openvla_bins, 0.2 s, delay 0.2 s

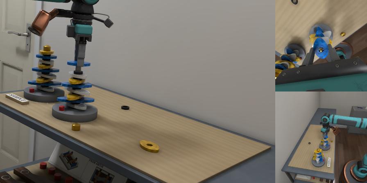R -190 -98 1283, -11 97 23, 31 25 -92, 45. Base. Camera 417, 11 -97 -23

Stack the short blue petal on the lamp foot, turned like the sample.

127 131 129 128 128 128 78 128 128 128
